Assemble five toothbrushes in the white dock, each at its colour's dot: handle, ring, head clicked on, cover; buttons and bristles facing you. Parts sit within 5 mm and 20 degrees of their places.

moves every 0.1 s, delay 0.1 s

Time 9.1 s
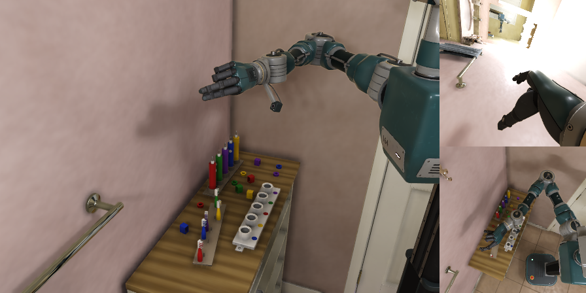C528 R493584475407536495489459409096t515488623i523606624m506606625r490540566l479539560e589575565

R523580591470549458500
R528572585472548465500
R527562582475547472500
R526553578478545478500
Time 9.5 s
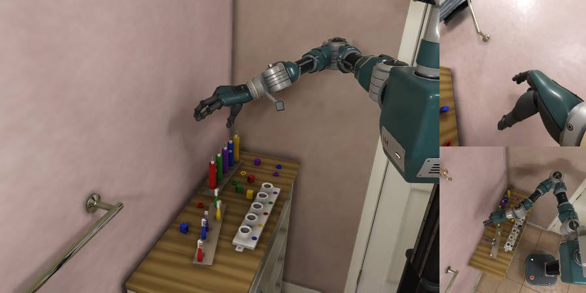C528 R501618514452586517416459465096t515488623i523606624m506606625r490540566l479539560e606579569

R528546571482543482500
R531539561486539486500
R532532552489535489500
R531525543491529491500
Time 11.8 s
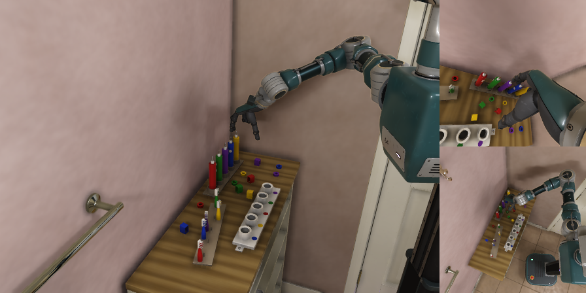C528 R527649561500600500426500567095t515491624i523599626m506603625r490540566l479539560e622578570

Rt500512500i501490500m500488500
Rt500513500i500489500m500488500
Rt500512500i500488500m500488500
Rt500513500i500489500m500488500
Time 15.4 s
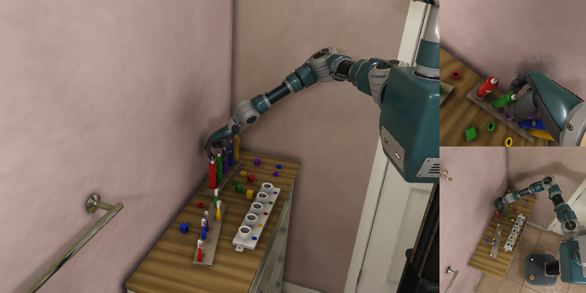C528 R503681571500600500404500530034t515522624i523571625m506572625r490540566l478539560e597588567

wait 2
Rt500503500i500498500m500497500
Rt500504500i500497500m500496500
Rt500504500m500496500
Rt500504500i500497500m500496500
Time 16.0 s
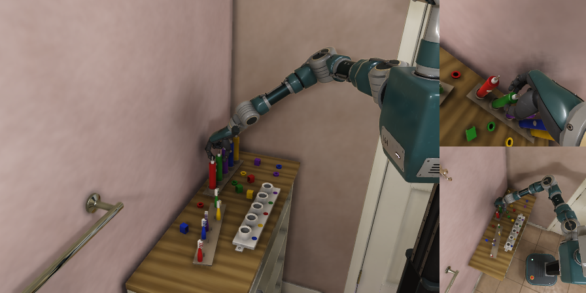C528 R503682571500600500404500530030t515524624i523570625m506570625r490540566l478539560e597588567

Ri500497500m500496500
Rt500503500m500496500
Rt500499500i500497500m500498500
Ri500497501m500501500
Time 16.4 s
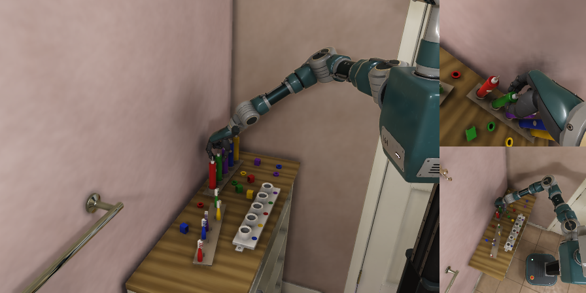C528 R503682571500600500404500530024t515527624i523567625m506566625r490540566l478539560e597588567

hold
Ri500496500
Ri500494500
Ri500498500
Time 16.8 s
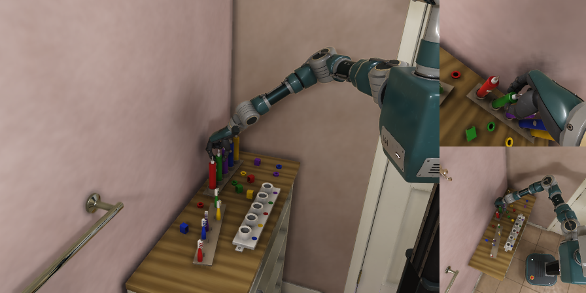C528 R503682571500600500404500530024t515526624i523563626m506567625r490540566l478539560e597588567

Rt500508499i500497499m500496499r500500499l500500499
Rt501512497i499497498m500495498r500500497l501500497
R502498499i499496498
R502492499t501511498i499493498m500495499r500500497l501501497
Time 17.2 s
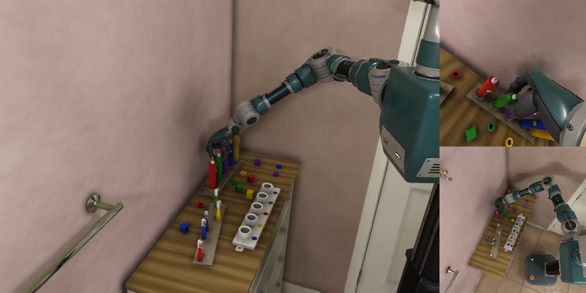C528 R503682571500600500404500530021t515528624i524562626m506565625r490540565l479539559e597588567

R501485498500498500500t501512497i499491497m500494498r500500497l501500497
R502477497500491500500t501514497m500493498r500500497l501500498
R504475495500484500500r500500497l500500498
R508480492500478500500t502517495i498491497m500493497r500500497l500500498
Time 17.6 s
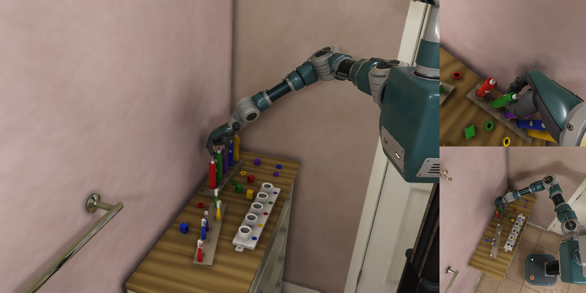C528 R504677571500600500403500525019t515528624i524561625m506564625r490540561l479539555e599586568

R512487489500474500500t502520494i498490497m500491497l500500498
R516492486500471500500t503521493i498489496m499491496r500501497l500501498
R519495483500469500500
R521497481500468501500l500501499
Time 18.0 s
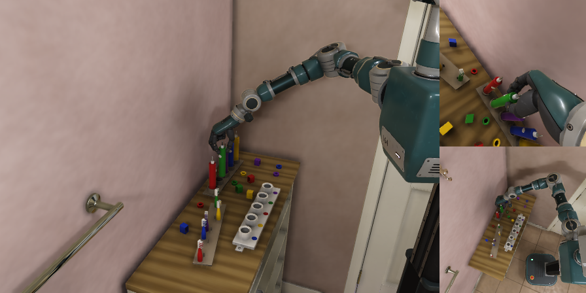C528 R508671568501600500400501491019t515529624i524561625m506564625r490540558l479540553e604584569

R521497481500468501500
R522497481500469500500r499501499l500501499
R522497481500469500500
R521497481500468500500
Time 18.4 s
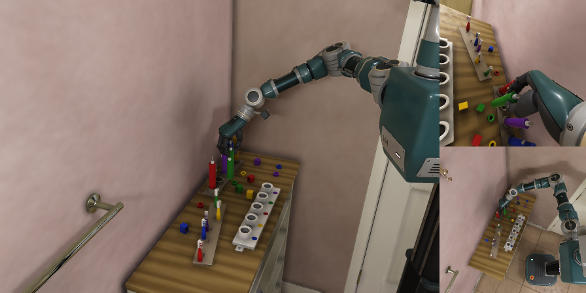C528 R516670561500600500414500449018t515529624i524561625m505564625r490541557l478541552e608584569

R521497481500468500500r500502499
R521498481500469499500
R521498481500469499500
R521498482500469500500
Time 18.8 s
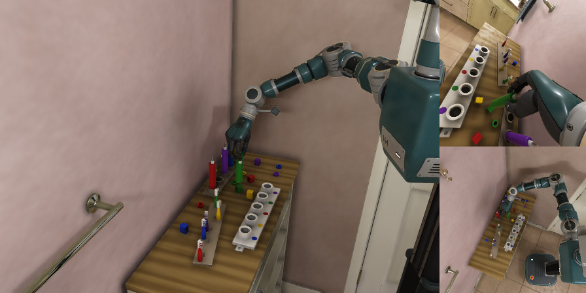C528 R524670554500600500444500417018t515529624i524561625m505564625r490543556l478542551e608584569

R521497482499469500500
R522497482500469500500e491499500
R522497482500469499500
R521497482500469500500
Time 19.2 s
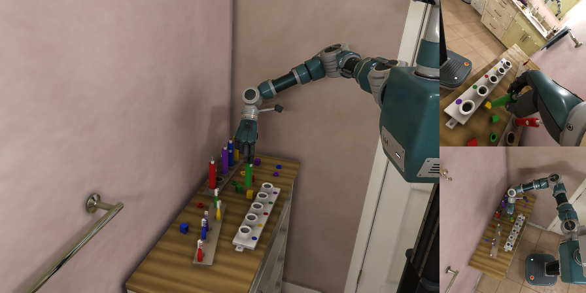C528 R533669547500600500484500401018t515529624i524561625m505564625r490543556l478542551e606584569

R521499482500470499500
R519501483500471499500
R517503485500474500500
R513506489500481500500
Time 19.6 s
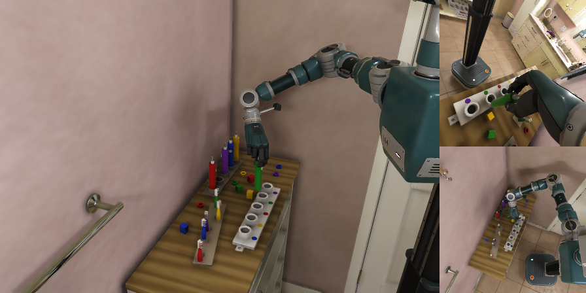C528 R540669541500600500522500402018t515529624i524561625m505564625r490543556l478542551e603585569

R508508493500488500500
R504506497500494500500
hold
hold
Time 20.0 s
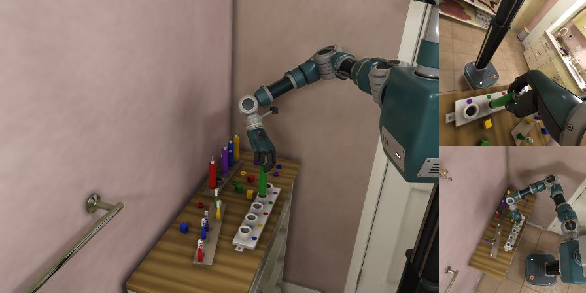C528 R544672538500600500545500411018t515529624i524561625m505564625r490543556l478542551e600586568

R501499498
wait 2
R501501499500501500500
R501503499500502500500
R502506499
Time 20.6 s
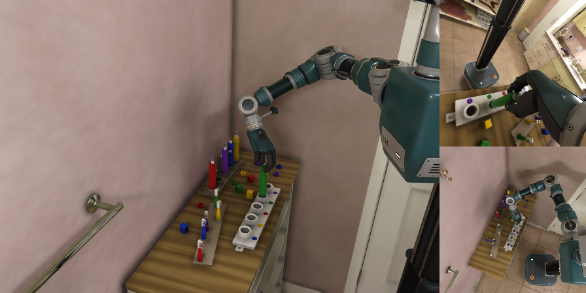C528 R544672538500600500545500411018t515529624i524561625m505564625r490543556l478542551e600586568

R501507499
R501510499
R501511499
R501511499
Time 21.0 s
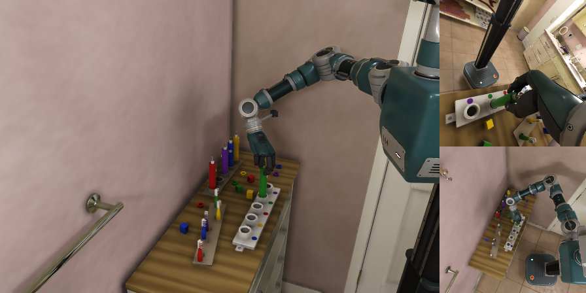C528 R544676538500600500544500410018t515529624i524561625m505564625r490543556l478542551e599587568

R501510499
R501508499t501520494m501491497
R501506499
hold
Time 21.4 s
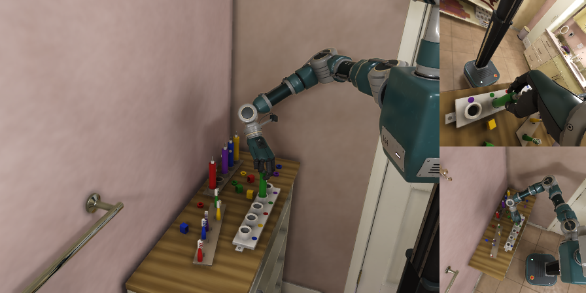C528 R544680538500600500544500410018t515529624i524561625m506564625r490543556l478542551e598589567

hold
hold
R501500499t501516496i499492498m499493498
R501499498t500505499i500497499m500498499
Rt500499500i500501500m500501500
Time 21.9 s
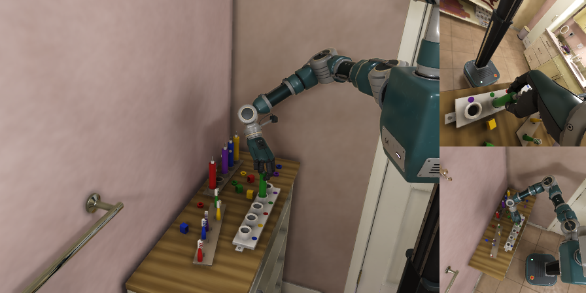C528 R544680538500600500544500410019t515529624i524561625m507564625r490543556l478542551e597589567

R501499498t500499500
R502493499t500498500i499502500m500502500
R502485499t500498500i500502500m500502500
R501471499t500495500i500507500m500506500r500499501l500499501
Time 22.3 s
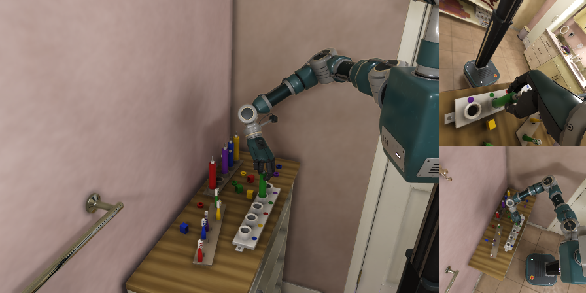C528 R544680538500600500544500410023t515526625i524563625m507566625r490543556l478542551e598589567

R500461500500502500500t500493500i500510500m500507500r500499502
R497463506500511500500m500506500r500498506l501498505
R494473513500520500500t500497500i500505500r500499504l501499504
R490486523500526499500r500499507l501498504
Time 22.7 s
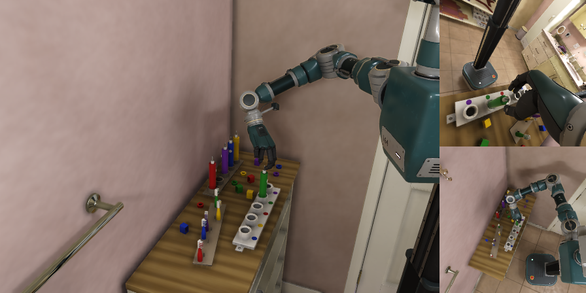C528 R544667539500600500539500408037t515520625i524572625m507573625r490542558l478540553e603585569

R488494530500527499500r500499505l500500504
R486499534500527500500l500500504
R485500534501527501500r500500502l500500502
R485500534501527501500r500500501
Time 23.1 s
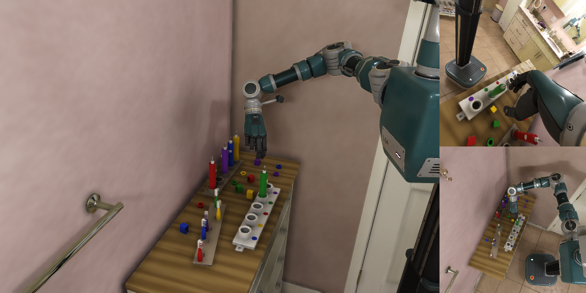C528 R539663550501600500503499400040t515519625i524574625m507574625r490540565l478539558e608583569

R486499534500526500500l501500500
R486499535500526500500
R485500535501526500500
R485500535501527500500
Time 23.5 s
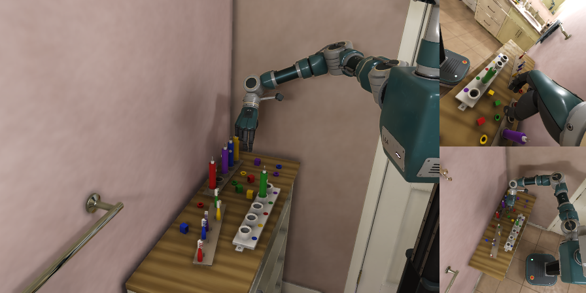C528 R532663565500600499466499406040t515519625i524574625m507574625r490540566l479539559e609583570

R485499534501527501500
R486499534501527501500
R486500534501526500500e490501500
R485500535501526500500
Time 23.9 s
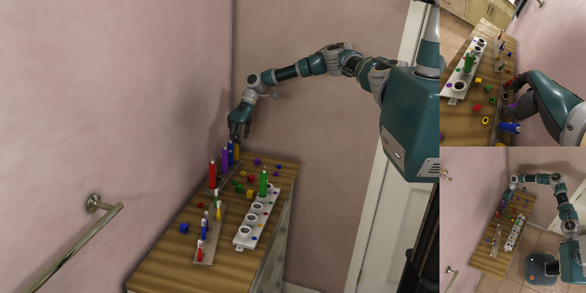C528 R525663579500600500433500426040t515519625i524574625m507574625r490540566l479539559e608584569

R484499534501526501500
R487502531501525500500
R489505526500522500500
R493507518500516500500
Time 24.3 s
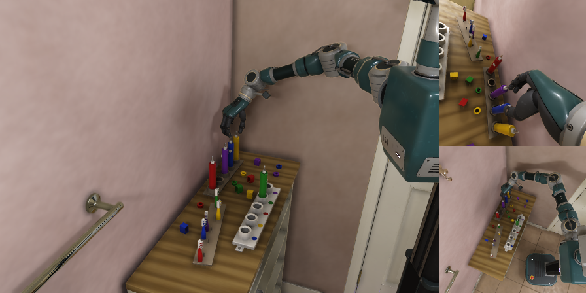C528 R519664592500600500413500451040t515519625i524574625m507574625r490540566l479539559e604584569

R497509509501509501500
R500506503501504501500
hold
hold
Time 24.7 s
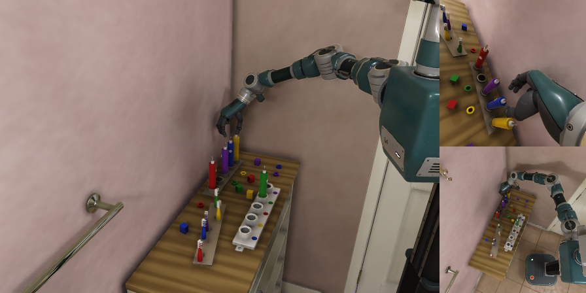C528 R516667599500600500405500469040t515519625i524574625m507574625r490540566l479539559e601586568

hold
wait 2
R501498497
hold
hold
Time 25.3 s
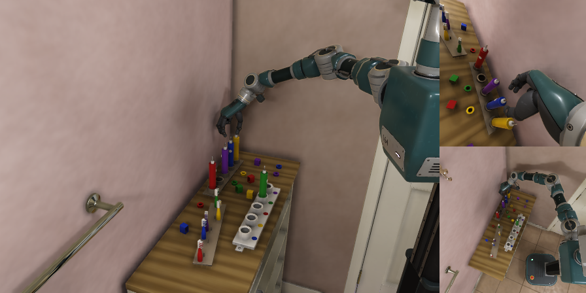C528 R516667599500600500405500469040t515519625i524574625m507574625r490540566l479539559e601586568

hold
R501506498t501503500i500499500m500499500
R502514498t501510498i500496499m499496499r500500499l500500499
R502523498t500503500i500499500m500499500r499500500l500500501
R501528499t500509498i499495499m500495499r500500498l500500499
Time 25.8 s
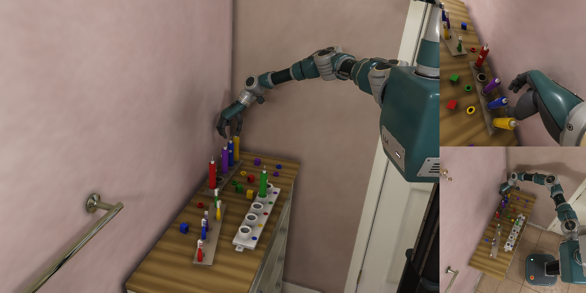C528 R516670599500600500405500469035t515522624i524573625m507573625r490540566l479539559e600587568

R501526498t500496501i500500501m500500501r500500501l500500501
R501520498
R502509498r500500501e496513496
Rm500501500
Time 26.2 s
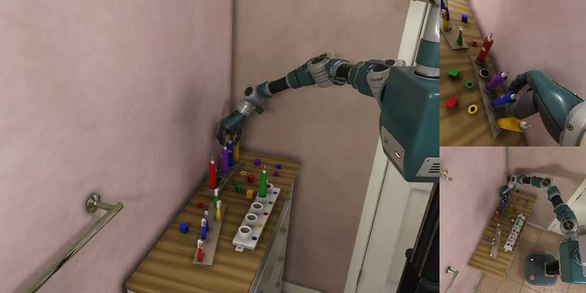C528 R516681599500600500405500469032t515524624i524571626m506571625r490540566l479539559e596593566

R502499498
hold
hold
Rt500504500i500496500m500497500
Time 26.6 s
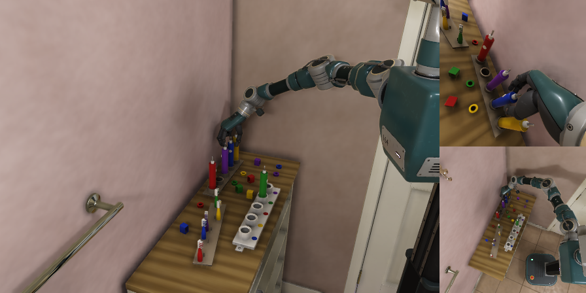C528 R517682599500600500405500469035t515522625i524572626m506572625r490540566l479539560e596595566

Rt500506500i500494500m500495500
Ri500493500m500495500
Rt500505500i500493500m500495500
Rt500505500i500493500m500495500
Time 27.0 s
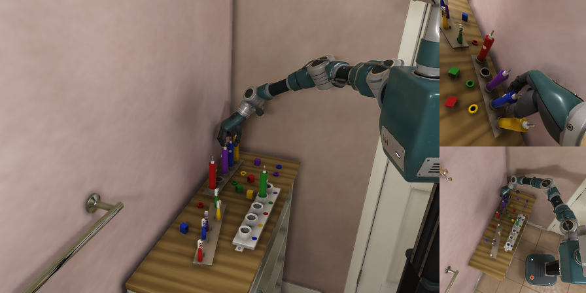C528 R516682599500600500405500469025t515526625i524566626m506568625r490540566l479539560e596595566

Rt499500500m500495500
Rt500505499i499496499m500498499
Rt501514496i499494498m500496498r500500498l500500498
Rt502523492i498491496m500493496r500500497l501500497
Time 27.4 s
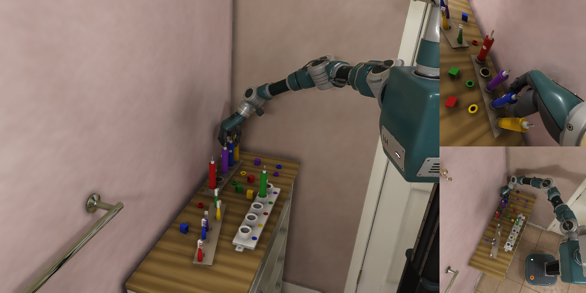C528 R516682599500600500405500469022t515526625i524561626m506564626r490540566l479539560e596594566

Rt503524492i498489496m499491496r500500497
R502497498i498488496m499489496r500500497l501501497
R502492498i498487496r500500497
R501484498r500500497l500500498
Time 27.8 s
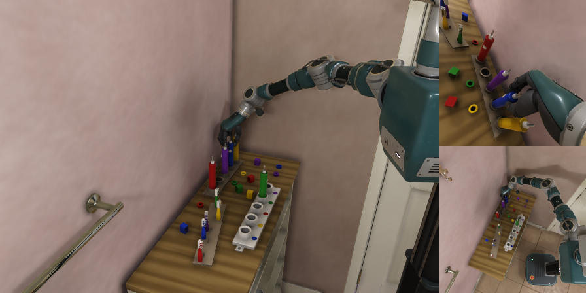C528 R516682599500600500405500469019t515530624i524562626m506564625r490540563l479539556e597594566

R501469498500497500500r500500497l500500498
R501456499500493500500
R501446499500490500500r500501497l500501498
R501442498500487500500
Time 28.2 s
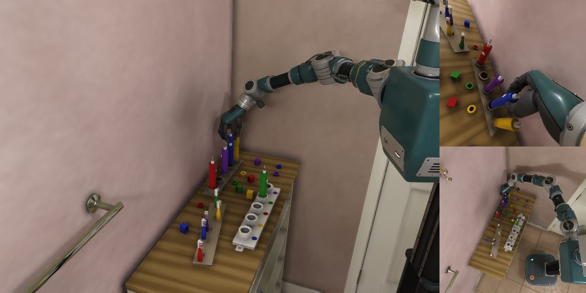C528 R516671599500600500406500465018t515529624i524562626m506564625r490540559l479540554e600589568

R501440497500486500500
R501442493500485500500r500501498l500501498
R502452481500483500500
R503465466500481499500
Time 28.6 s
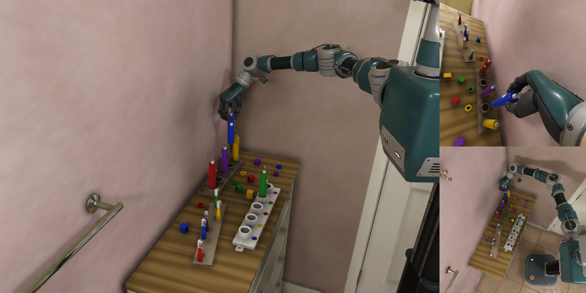C528 R516648599500600500415500448018t515529624i524562626m506564625r490541557l478541552e602584569

R504486453500482499500r499502499
R505502446500484500500
R505514442499485500500
R505515442499486500500
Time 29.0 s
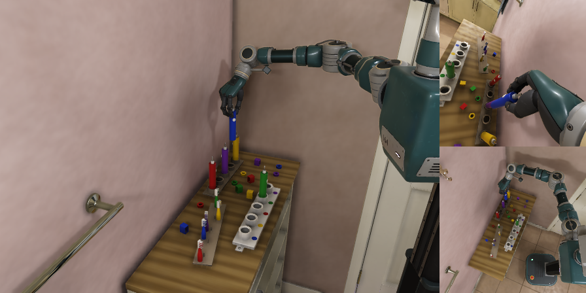C528 R518640582500600501430501428018t515529624i524562626m506564625r490543556l478542551e607581569

R504516442499486500500
R505516443499486500500
R505516442499486500500
R505515442500486500500
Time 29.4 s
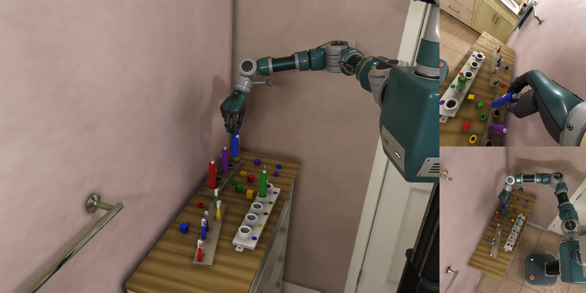C528 R519647559500600500446500416018t515529624i524562626m506564625r490543556l478542551e608582570

R504515443500486500500
R504515443500486500500
R504515443499486500500e481507497
R505515443499486500500e479507496
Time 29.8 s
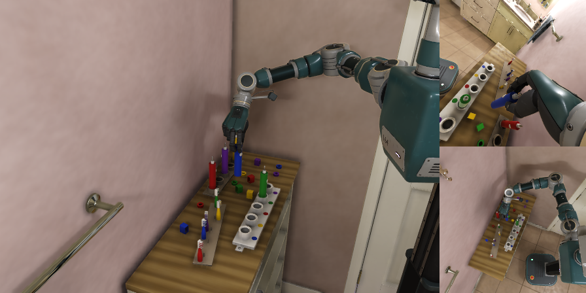C528 R521654537500600501464501407018t515529624i524562626m506564625r490543556l478542551e604585569

R504515443500486501500e477508495
R505516443500486500500
R505515443500486500500
R505515444500486500500
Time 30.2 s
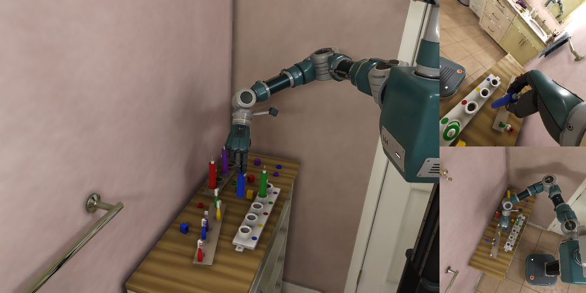C528 R522661514500600500483500401018t515529624i524562626m506564625r490543556l478542551e595588567

R504517448500487500500
R504518455499489500500
R503516469499492500500
R503513484
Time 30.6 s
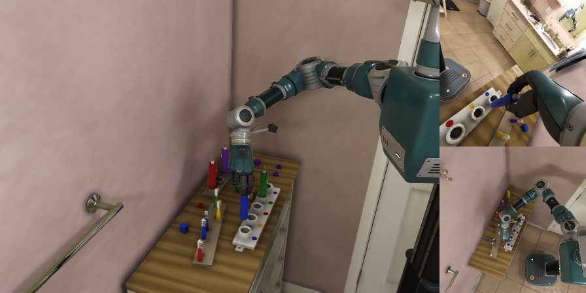C528 R524668493501600500501500400018t515529624i524562626m506564625r490543556l478542551e583595561

R502507494500498501500
hold
hold
hold
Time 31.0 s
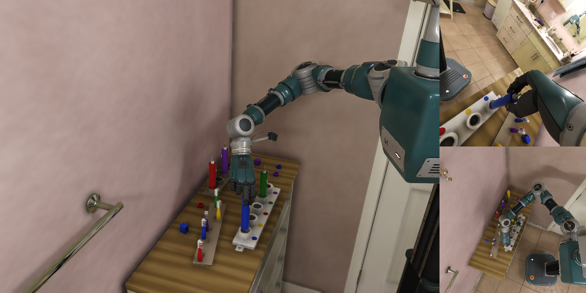C528 R524672489500600500506500400018t515529624i524562626m506564625r490543556l478542551e581597560

hold
hold
R500499500
hold
hold
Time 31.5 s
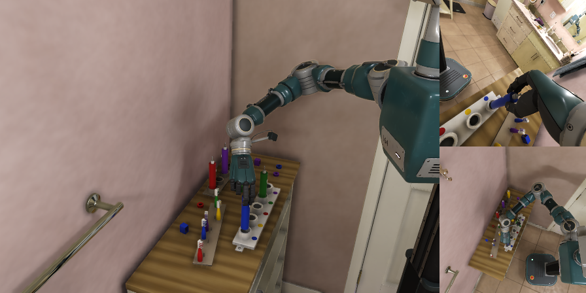C528 R524672489500600500506500400018t515529624i524562626m506564625r490543556l478542551e580597560

hold
R502502499499501500500
R503504499498501500500
R503506500498500500500t504522493i498487495m500489495
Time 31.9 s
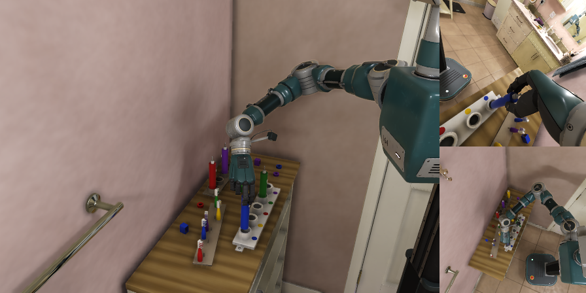C528 R524672489500600499505499400018t515529624i524562626m506564625r490543556l478542551e581597560

R502507499
R502510498
R501512498e497502498
R501512499
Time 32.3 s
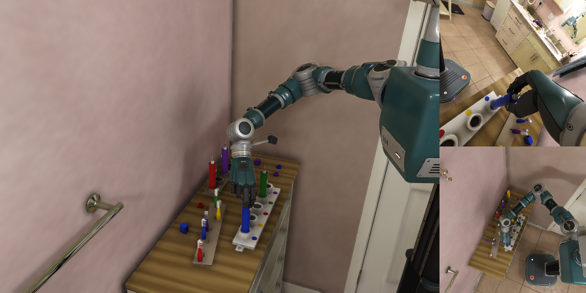C528 R525675489500600497505497400018t515529624i525561626m506564625r490543556l478542551e581599559

R501510499
R502508499
R501505499
R501502499
